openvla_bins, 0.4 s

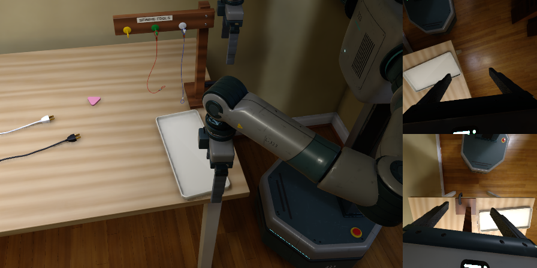R 85 -282 1271, -5 66 75, 7 75 -66, 128. L 30 101 950, -6 65 75, 7 76 -65, 116. Camera 987, 5 -66 -75

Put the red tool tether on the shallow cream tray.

128 128 129 128 128 128 255 111 83 150 143 113 175 197
